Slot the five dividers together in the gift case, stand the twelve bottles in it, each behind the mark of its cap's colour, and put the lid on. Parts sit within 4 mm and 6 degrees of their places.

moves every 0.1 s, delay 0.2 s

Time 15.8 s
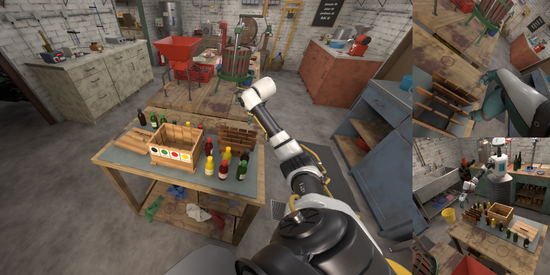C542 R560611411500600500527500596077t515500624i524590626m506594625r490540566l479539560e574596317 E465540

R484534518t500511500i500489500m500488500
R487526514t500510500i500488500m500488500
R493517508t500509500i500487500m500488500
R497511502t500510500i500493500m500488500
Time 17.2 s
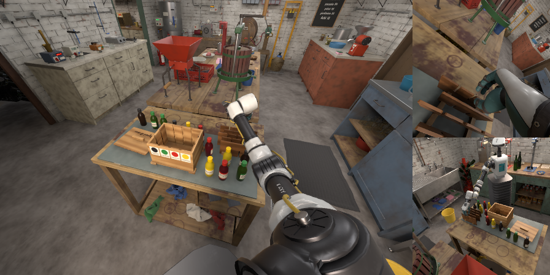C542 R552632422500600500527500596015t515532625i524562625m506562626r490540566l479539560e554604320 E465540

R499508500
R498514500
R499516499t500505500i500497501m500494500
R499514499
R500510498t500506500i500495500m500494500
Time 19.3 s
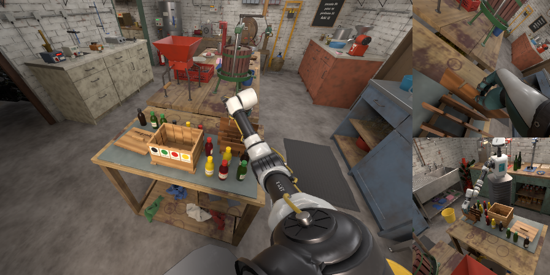C542 R549624422500600500527500596000t515539624i524555625m507553625r490540558l479540553e553602322 E465540

R457467480500500499500
R453473478
R452477477500500499500r499501499l500501499
R450481476500500499500
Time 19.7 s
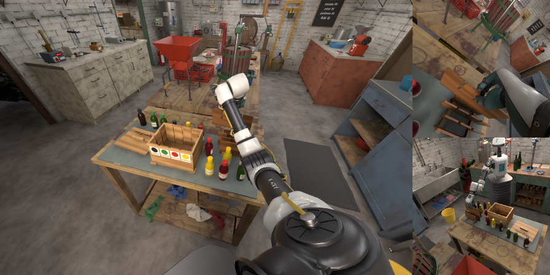C542 R535608416502600500527499596000t515539624i524555625m507553625r490541557l478541552e543601325 E465540

R449484477500500498500
R449487476
R448490476500500499500
R448491476500500499500
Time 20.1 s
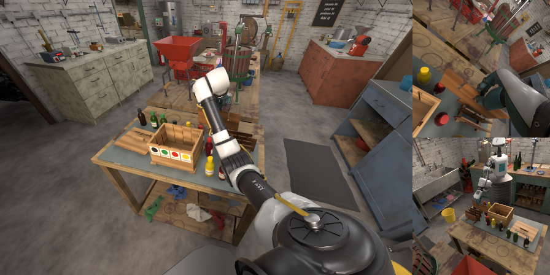C542 R518601408503600501527498596000t515539624i524555625m507553625r490542556l478542551e525602323 E465540

R448493476
R449495476500499499500
R448497475500499499500
R449497476500500499500
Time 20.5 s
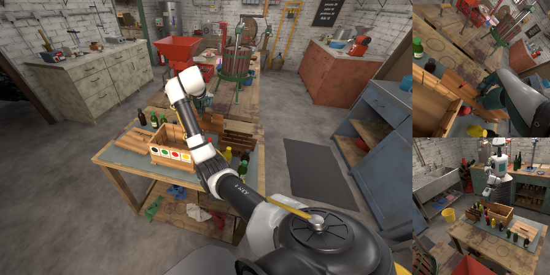C542 R495597398505600501527498596000t515539624i524555625m507553625r490542556l478542551e506602318 E465540

R451498477500500499500
R458499480500500499500
R467500484
R479500489
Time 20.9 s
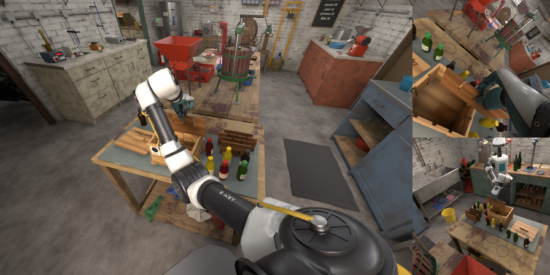C542 R477597391506600501527497596000t515539624i524555625m507553625r490542556l478542551e490600309 E465540

R489500494
R496501497
R499503498
R500503498
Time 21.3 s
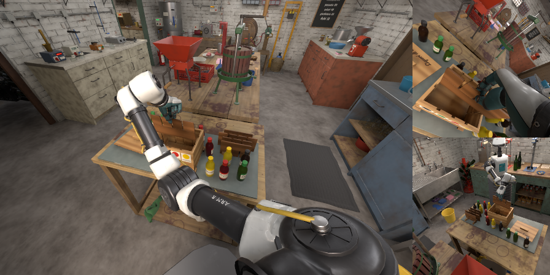C542 R465598385507600501527497596000t515539624i524555625m507553625r490542556l478542551e484598305 E465540

R500502498
R499501498
hold
hold
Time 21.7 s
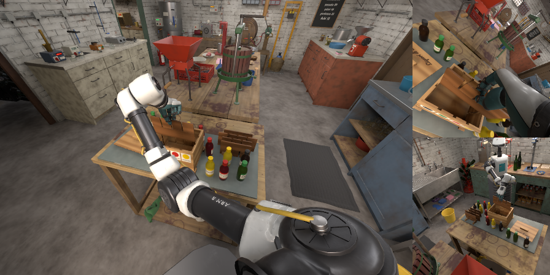C542 R465599385507600501527497596000t515539624i524555625m507553625r490542556l478542551e484599304 E465540

R500498499
hold
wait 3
R500498499501497500500
R500499500501494500500
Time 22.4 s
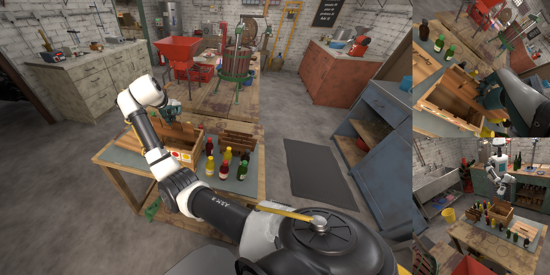C542 R465600385507600501527497596000t515539624i524555625m507553625r490542556l478542551e484599304 E465540

R501500501501493500500
R501499501500494501500
R500498500500496501500
hold
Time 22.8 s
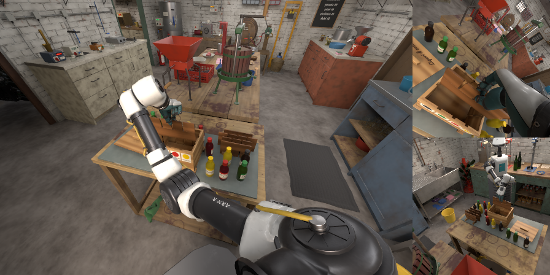C542 R465600386507600502520497598000t515539624i524555625m507553625r490542556l478542551e485600304 E465540

hold
hold
hold
hold
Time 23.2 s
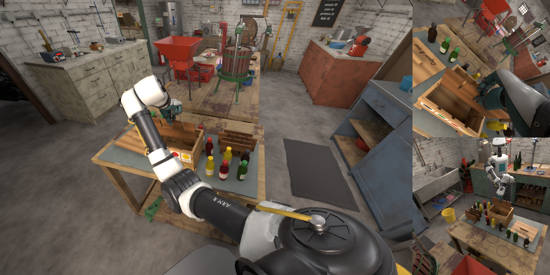C542 R465600386506600502517497598000t515539624i524555625m507553625r490542556l478542551e486601304 E465540

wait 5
R500499499
hold
hold
R500498498
hold
hold
R499500498
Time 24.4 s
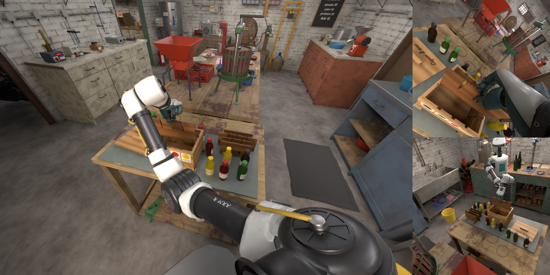C542 R465601386506600502517497598000t515539624i524555625m507553625r490542556l478542551e486601304 E465540

R498502498499500500500
R498504498
R499504499
R500504499
R499504499
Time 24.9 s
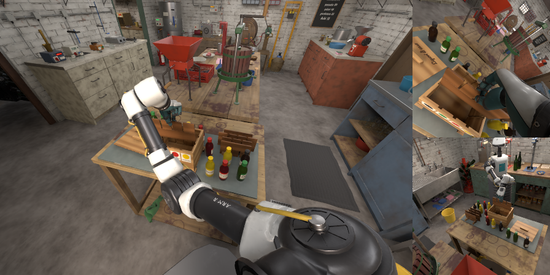C542 R465602386506600501517498598000t515539624i524555625m507553625r490542556l478542551e486601304 E465540

R498505499
R497505499
R499505498501500501500
R501505498502500503500
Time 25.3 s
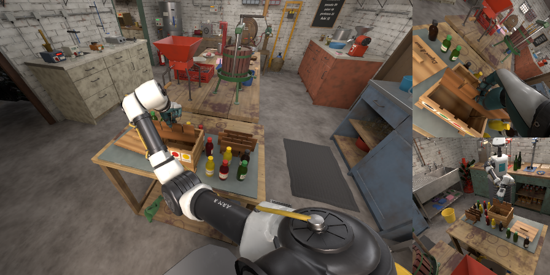C542 R464605386506600501517498598000t515539624i524555625m507553625r490542556l478542551e486602303 E465540

R504506497502500504500
R505507497501500504500
hold
R501500498500500501500
